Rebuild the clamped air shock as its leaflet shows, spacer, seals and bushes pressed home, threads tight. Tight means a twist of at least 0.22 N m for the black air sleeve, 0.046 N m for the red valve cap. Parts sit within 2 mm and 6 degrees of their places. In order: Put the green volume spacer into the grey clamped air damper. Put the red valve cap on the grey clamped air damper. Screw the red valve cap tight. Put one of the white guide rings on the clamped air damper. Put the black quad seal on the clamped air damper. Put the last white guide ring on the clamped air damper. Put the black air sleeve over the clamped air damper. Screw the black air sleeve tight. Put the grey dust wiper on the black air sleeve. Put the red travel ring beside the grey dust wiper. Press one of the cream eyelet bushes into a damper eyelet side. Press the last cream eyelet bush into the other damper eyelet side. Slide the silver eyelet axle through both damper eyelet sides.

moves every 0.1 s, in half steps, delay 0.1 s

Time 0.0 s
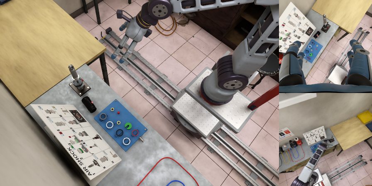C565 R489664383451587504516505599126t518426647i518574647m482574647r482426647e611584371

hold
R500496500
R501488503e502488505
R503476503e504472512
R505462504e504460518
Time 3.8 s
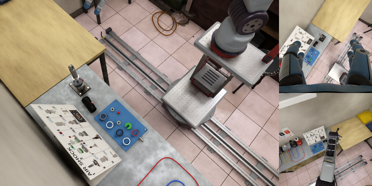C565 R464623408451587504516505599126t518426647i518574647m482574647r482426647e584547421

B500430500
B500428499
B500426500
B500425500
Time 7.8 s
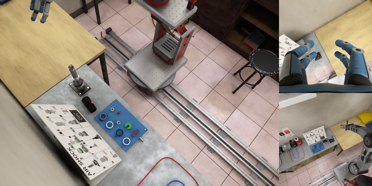C565 R397670422451583472467512594054t518464647i518534647m482534647r482466647e490555477

R542564415496482505500t500504499i500493499m500493499r500507499
R547564417496482505500t500502500i500499500m500499500r500501500
R551564418497482503500i500501500m500501500r500499500
R556564418496482505500r500497500
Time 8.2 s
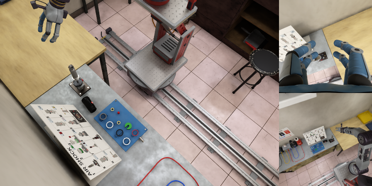C565 R406684405452580464455513588048t518467646i518531647m482531647r482469647e485561467

R558564418496482505500
R557564420496482505500
R556564424496482505500
R557562425496484507500
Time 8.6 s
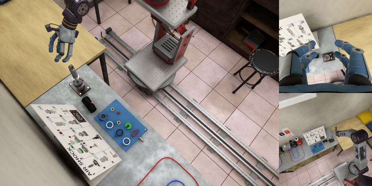C565 R419699387455578456442512581050t518466647i518533647m482533647r482467647e483570451

R561562428496484507500
R564562431497482508500
R567562434497482508500
R571562435496482507500
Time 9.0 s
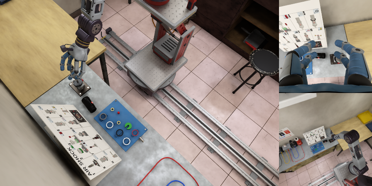C565 R430710374456575450433511574050t518466647i518533647m482533647r482467647e483577441

R572564438496482507500
R573562440495482509500
R576562439494484511500
R575562441492484510500
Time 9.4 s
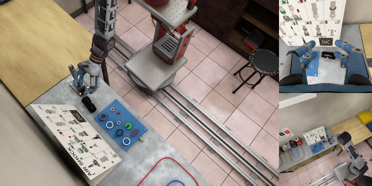C565 R445723361459570442424509565050t518466647i518533647m482533647r482467647e487588428

R574564443492482510500
R579562449492482510500
R583562450492482510500
R585562455492482510500
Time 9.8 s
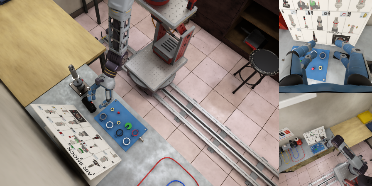C565 R462736349461564434416506555050t518466647i518533647m482533647r482467647e494602415

R586562460492484510500
R588562460492484510500
R586562460490484509500
R583560461491484508500
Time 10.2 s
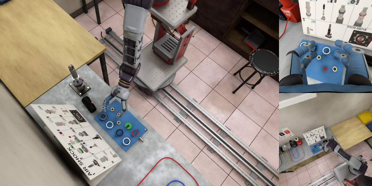C565 R482750339466557425410501543050t518466647i518533647m482533647r482467647e507621402

R578554463494484506500
R565546470494488504500
R548536476497490501500
R527520488
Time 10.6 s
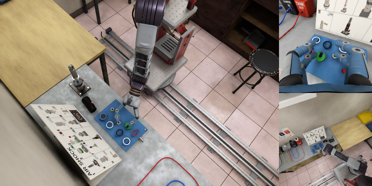C565 R495759333470553421406500535050t518466647i518533647m482533647r482467647e514631398

hold
R502500501
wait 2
R502516494498500499500
R503530491
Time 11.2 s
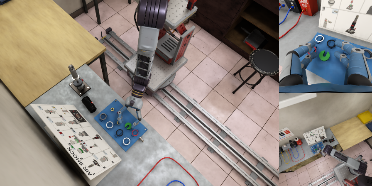C565 R497761332472553420406500534050t518466647i518533647m482533647r482467647e516634398

R503536491
R502526494
R503516499
hold
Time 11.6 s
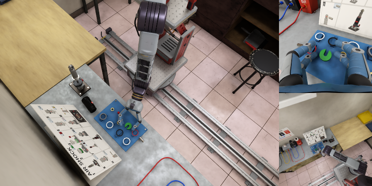C565 R498767331472553420406500534050t518466647i518533647m482533647r482467647e517640397

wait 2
Rt500504500i500496500m500496500r500504500
Rt500505500i500495500m500495500r500505500
Rt500505500i500495500m500495500r500505500
Rt500506500i500494500m500494500r500505500
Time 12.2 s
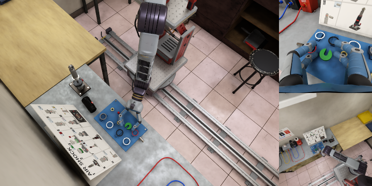C565 R498767330472553420406500534045t518469647i518530647m482530647r482470647e517641397

Rt500501500i500498500m500498500r500501500
Rt500509498i500487497m500487497r500513497
Rt500502500i500498500m500498500r500502500
Rt500504499i500495499m500494499r500505499
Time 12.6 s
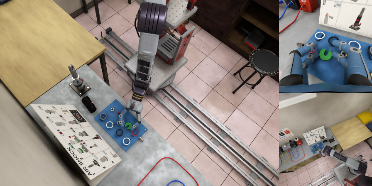C565 R498767330472553420406500534028t518477646i518521646m482524646r482475646e517641397

Rt500498501i500504501m500499500r500501500
Rr500502500
R500492500
R500476500r500503500
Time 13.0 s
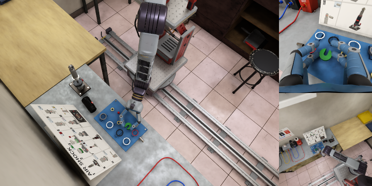C565 R498767330472553420406500534030t518477647i518523646m482525647r482474647e517641397

R501460498
R501450498r500504499
R500458500m500497499r500504499
R499478502r500504499
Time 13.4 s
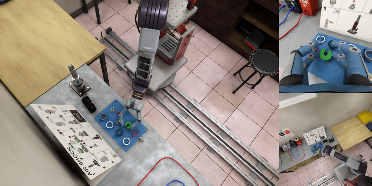C565 R498760330472553420406500534032t518476647i518524646m482525647r482474647e517634397

R498494499r500504499
hold
Rm500496499r500505499
hold
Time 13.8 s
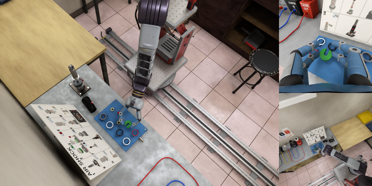C565 R498757330472553420406500534032t518476647i518524646m482525647r482475647e517631398

R499500504
R483498526
R461494552m500495499r500505499
R443492575
R437492586
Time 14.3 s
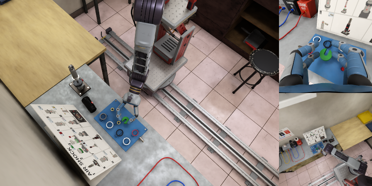C565 R492757338472553420406500534032t518476647i518524646m482525647r482475647e513630399

R433492591r500506498
R432492593499498502500m500494499
R430492592
R430492592
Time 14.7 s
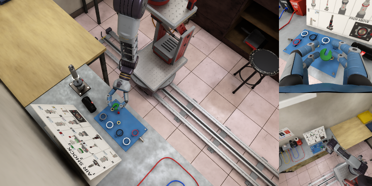C565 R479755357472553420406500533032t518476647i518524646m482525647r482476646e497627404

R430490592
R430490592m500493499
R432492593r500506499
R430492592
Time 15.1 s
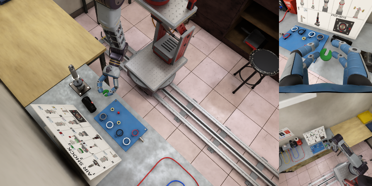C565 R462753378472552420406500533032t518476647i518524646m482525647r482475647e471626418

R427492591
R422494585m500493498
R412500567
R405504548r500507498
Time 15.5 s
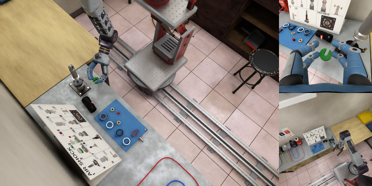C565 R446751395472552420406500533032t518476647i518524646m482524647r482475647e452625437

R414504530m500493498
R435504518r500508498
R464504507
R487502502
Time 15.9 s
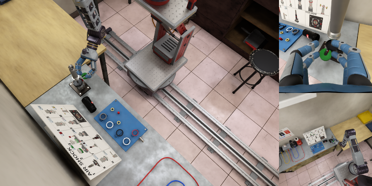C565 R433752399472552419405500533032t518476647i518524646m482524647r482475647e445625447

hold
Rr500508498
hold
Rr500509498
hold
Rm500492498
Rt500489500i500510500
Rt500483500i500513501
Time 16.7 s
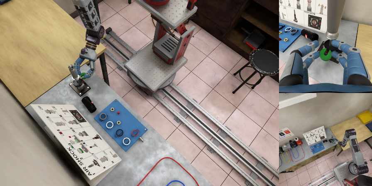C565 R432752399472552420406500533032t518476647i518524646m482525647r482475647e445625448

Ri500513501
Ri500510500
hold
hold
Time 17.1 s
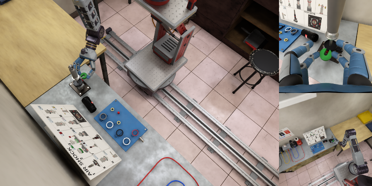C565 R432752399472552420406500533063t518460647i518539647m482525647r482475647e445625448

hold
hold
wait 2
R493500489503498499500
R486500480
